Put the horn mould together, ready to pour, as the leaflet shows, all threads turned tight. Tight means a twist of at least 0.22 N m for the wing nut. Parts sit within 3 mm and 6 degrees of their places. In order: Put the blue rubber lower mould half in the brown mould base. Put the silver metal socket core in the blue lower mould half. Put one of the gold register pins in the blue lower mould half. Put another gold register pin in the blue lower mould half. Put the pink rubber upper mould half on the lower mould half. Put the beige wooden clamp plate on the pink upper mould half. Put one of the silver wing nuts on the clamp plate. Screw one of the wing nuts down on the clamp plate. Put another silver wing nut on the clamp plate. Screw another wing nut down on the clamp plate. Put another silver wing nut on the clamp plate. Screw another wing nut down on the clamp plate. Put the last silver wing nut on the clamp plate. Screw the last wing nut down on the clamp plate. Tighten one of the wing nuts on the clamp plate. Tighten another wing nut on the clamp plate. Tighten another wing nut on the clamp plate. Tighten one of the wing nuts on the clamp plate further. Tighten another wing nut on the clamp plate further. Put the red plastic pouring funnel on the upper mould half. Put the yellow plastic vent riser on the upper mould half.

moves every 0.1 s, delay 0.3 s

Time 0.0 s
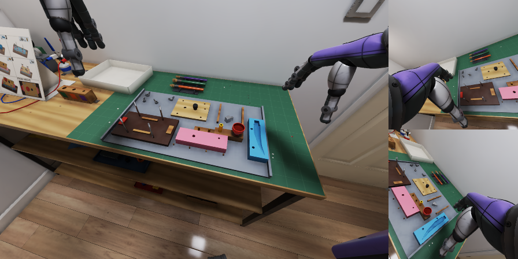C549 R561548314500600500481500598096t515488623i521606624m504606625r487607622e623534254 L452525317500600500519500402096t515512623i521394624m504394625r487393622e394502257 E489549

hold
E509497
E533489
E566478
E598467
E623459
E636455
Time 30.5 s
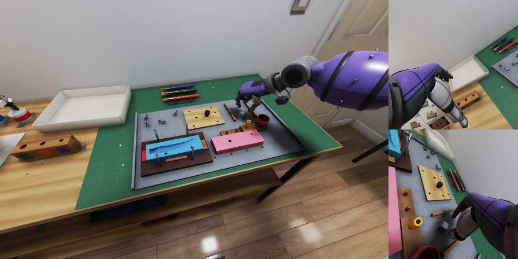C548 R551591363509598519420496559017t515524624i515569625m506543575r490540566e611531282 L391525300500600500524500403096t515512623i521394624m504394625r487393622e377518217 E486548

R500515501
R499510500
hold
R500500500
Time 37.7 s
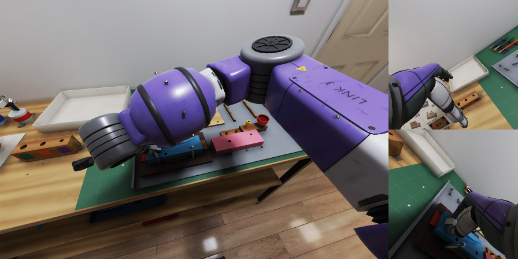C548 R466591312518598509477495597005t514533624i516561625m506545563r490543556e532530312 L391525300500600500524500403096t515512623i521394624m504394625r487393622e377518217 E486548

Ri500501500
Rt500499500i500502500
Rt501498500i500502500
Rt501497500i500503500
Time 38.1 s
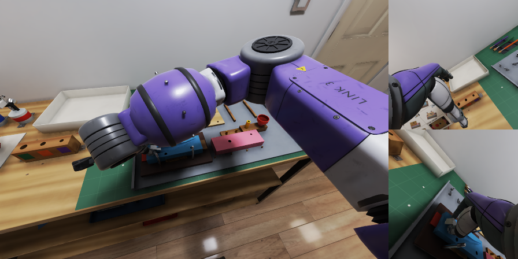C548 R466591312518598509477495597006t514532624i516562625m506545563r490543556e532530312 L391525300500600500524500403096t515512623i521394624m504394625r487393622e377518217 E486548

Rt501496500
Rt501496500
Rt501496501
hold
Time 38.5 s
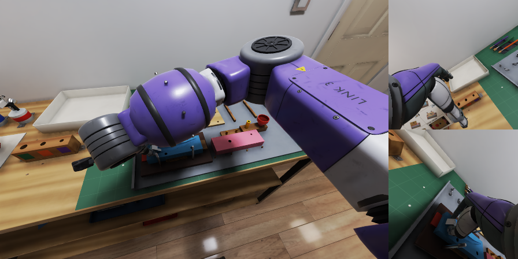C548 R466591312518598509476495597009t514531624i516564626m506545563r490543556e532530312 L391525300500600500524500403096t515512623i521394624m504394625r487393622e377518217 E486548

hold
Rt500497500
hold
hold
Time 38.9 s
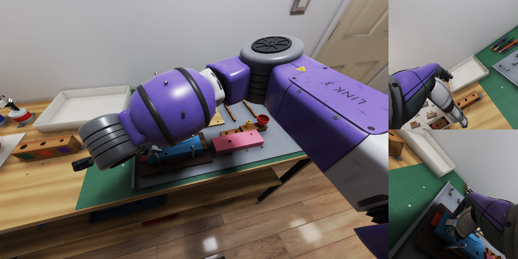C548 R466591312518598509476495597012t514529624i515566626m506545563r490543556e532530312 L391525300500600500524500403096t515512623i521394624m504394625r487393622e377518217 E486548

hold
R500493500e500494500
R500487500e500489500
R500490500t501500501m500499504r500498504
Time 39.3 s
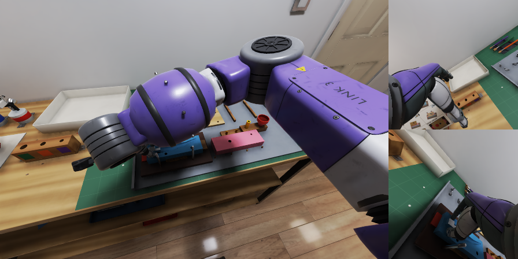C548 R466591312518598509476495597013t514527624i515566626m506545563r490543556e532530312 L391525300500600500524500403096t515512623i521394624m504394625r487393622e377518217 E486548

R500496500i500501500m500498507r500499505
Rt501501500m500499509r500499505
Rr500499505
R500498500t500504500i500497500m500501505r500498506
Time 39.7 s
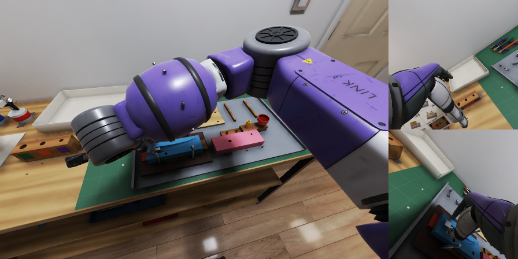C548 R466587312518598509476495597014t515526624i515566626m506544565r490542558e532526312 L391525300500600500524500403096t515512623i521394624m504394625r487393622e377518217 E486548

R502489500t500505500i500495500r500499504
R505478502500497500500i500495500
R516471506500489501500t500503499i500496499
R529472511499480502500t501507498i501492498m500500498r500500498
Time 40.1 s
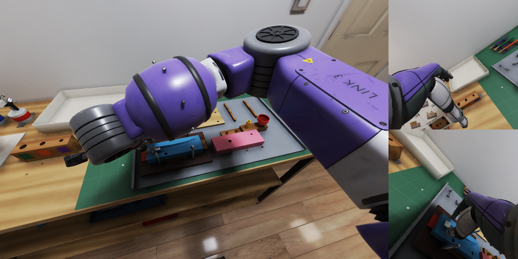C548 R466587312518598509476495597013t515527624i516567626m507543572r490541564e532526312 L391525300500600500524500403096t515512623i521394624m504394625r487393622e377518217 E486548

R541482516498473503500t500501500i500498500m499500500r500500501e583491498
R547494518497468504500t500504499i500495499m500500499r500500499e596500487
R547500517497467503500t500507498i501493497m500500497r500500497e593507476
R548500517497467502500t499498501i499503501m500500501r500500501e585508466 Le500498499
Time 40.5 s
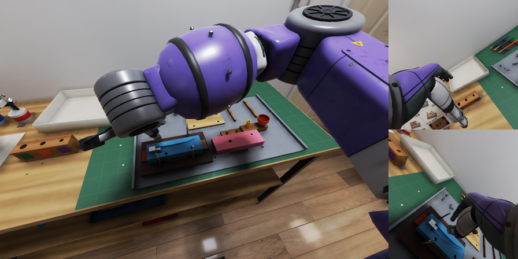C548 R473576314515598511462495592004t515533624i516560625m507544574r490540565e546520313 L391525300500600500524500403096t515512623i521394624m504394625r487393622e377518217 E486548

R545500517496470502500i499506502r500500502e568506463
R544500518496470502500m500500502
R541502517496472502500m500500501
R539499517497473502500
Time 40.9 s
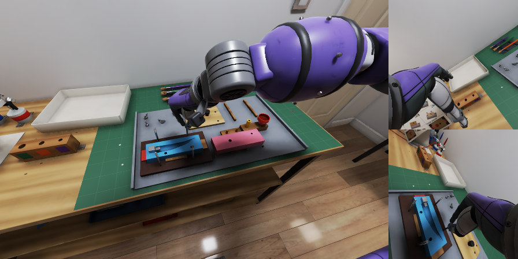C548 R495574323504599511419496559000t515536623i516557624m506544573r490540565e585522304 L391525300500600500524500403096t515512623i521394624m504394625r487393622e377518217 E486548

R539501517497472501500
R542504517497469500500
R541511516497469500500
R532524513497475500500
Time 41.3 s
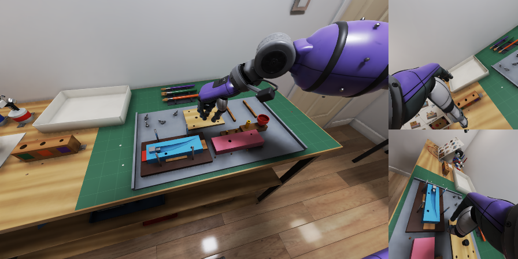C548 R511575329498600506404496526005t515533624i516561626m506544574r490540566e603525291 L391525300500600500524500403096t515512623i521394624m504394625r487393622e377518217 E486548

R522534508498483499500e493510507
R512534504499491499500e494508506
R503524501500496499500
R500512500
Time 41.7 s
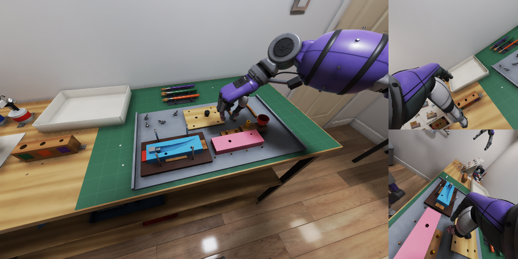C548 R529582336495600500402495482005t515532624i515561626m506544574r490540566e604530290 L391525300500600500524500403096t515512623i521394624m504394625r487393622e377518217 E486548

R500502500
hold
hold
R500508500
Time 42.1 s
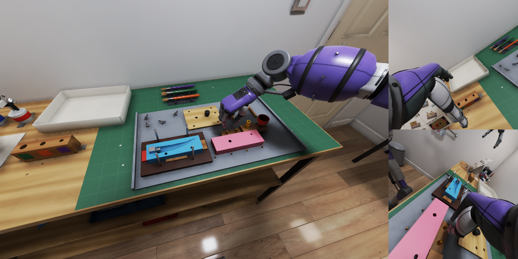C548 R531591337496600499403496476005t515532624i515561626m506544574r490540566e602533292 L391525300500600500524500403096t515512623i521394624m504394625r487393622e377518217 E486548

R500515500
R499517500
R499515500
R500510499
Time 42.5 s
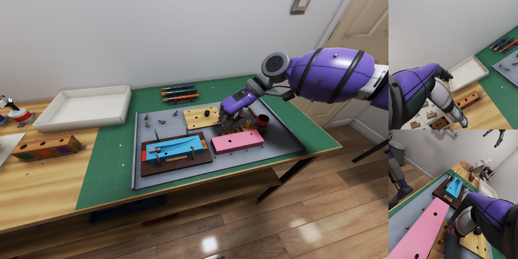C548 R531593337496600499403496476005t515532624i515561626m506544574r490540566e602533292 L391525300500600500524500403096t515512623i521394624m504394625r487393622e377518217 E486548

hold
hold
hold
Rt501506500i501494500
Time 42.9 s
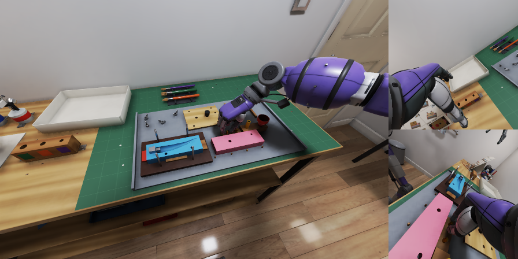C548 R531598337496600499403496476005t515532624i515561626m506544574r490540566e602536292 L391525300500600500524500403096t515512623i521394624m504394625r487393622e377518217 E486548

hold
Rt500506500i500494500
Rt500502500i500495500
Rt500505498i501494498m500500499r500500499
Rt501509497i502489496m500500497r500500497
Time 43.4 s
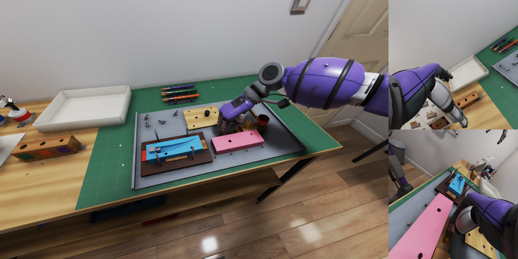C548 R531598337496600499403496476000t515536625i516557626m506544574r490540566e602536292 L391525300500600500524500403096t515512623i521394624m504394625r487393622e377518217 E486548

Rt501512495i502488494
Ri502488495m500500497r500500497
Rt501513496i502488496m500500497r500500497
Rm500500497
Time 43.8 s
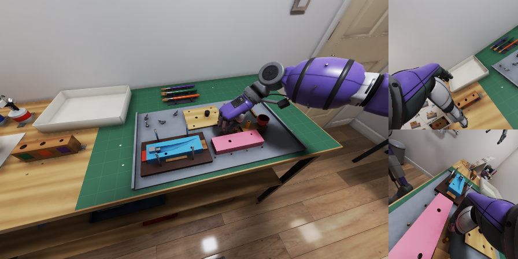C548 R531598337496600499403496476000t515537624i516555626m506544573r490540564e602536292 L391525300500600500524500403096t515512623i521394624m504394625r487393622e377518217 E486548

Rt502508498i502491497m500500497r500500497
Rt502505499i501493498m500500497r500500497
Rm500500497r500501498
R500498500
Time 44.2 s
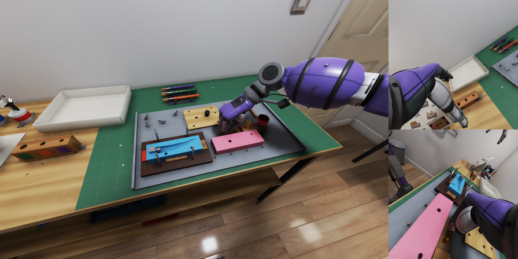C548 R531598337496600499403496476000t514538624i516556626m506544569r490540561e602536292 L391525300500600500524500403096t515512623i521394624m504394625r487393622e377518217 E486548

R500494500
R500490500
R500486500
R499481500
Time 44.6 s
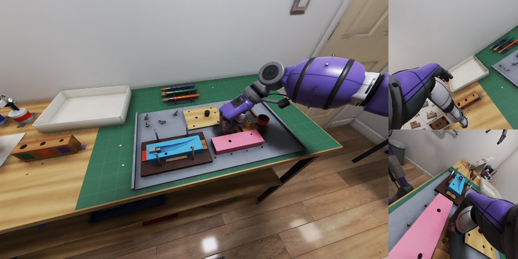C548 R531598337496600499403496476000t515537625i516555626m506544566r490541559e602536292 L391525300500600500524500403096t515512623i521394624m504394625r487393622e377518217 E486548

R497477498
R486479493499499501500i501494498m500500501r500500501e498491503
R470486485499497502500e493493507
R459492479499496503500e488497511
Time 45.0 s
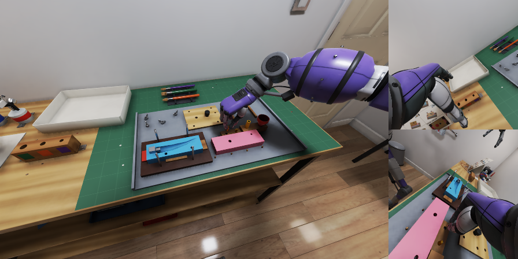C548 R530591336496600499403496476000t515537625i516555626m506544566r490541559e602534291 L391525300500600500524500403096t515512623i521394624m504394625r487393622e377518217 E486548

R455496478499496503500e485499513
R455498477499496503500e482501515
R455498477499495503500e479501516
R456498477499495503500t501507498i501493498e479501515
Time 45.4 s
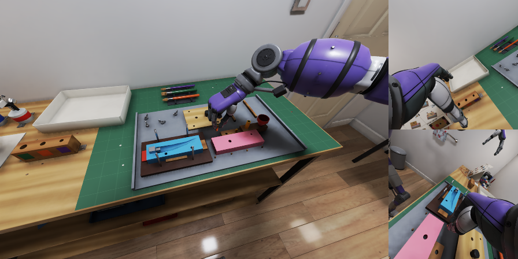C548 R519585331494600498404493473000t515537625i516555626m506544567r490541560e600531294 L391525300500600500524500403096t515512623i521394624m504394625r487393622e377518217 E486548

R455498476499496503500i501494498e475501516
R456498477499496503500i501493498e473501516
R457498478499496503500i501494498e470500516
R463501481499496503500
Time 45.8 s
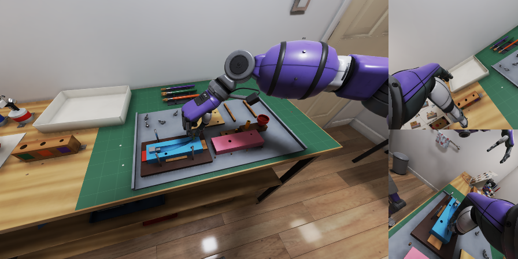C548 R499584321490599496406489466000t515537625i516555626m506544567r490541560e591531301 L391525300500600500524500403096t515512623i521394624m504394625r487393622e377518217 E486548

R474506487
R486507493500499501500
hold
hold
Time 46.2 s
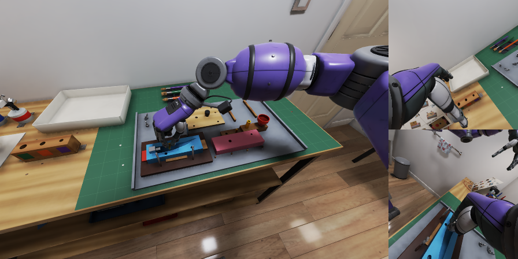C548 R480584310487599494409485461000t515537625i516555626m506544567r490541560e579531307 L391525300500600500524500403096t515512623i521394624m504394625r487393622e377518217 E486548

hold
R500500500
hold
R499499499502500497500
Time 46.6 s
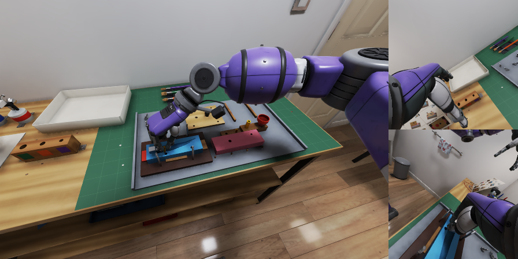C548 R477585309486599494410485460000t515537625i516555626m506544567r490541560e576533309 L391525300500600500524500403096t515512623i521394624m504394625r487393622e377518217 E486548

R499498498505500494500
R499499498506500493500
R499502498505500494500
hold
hold
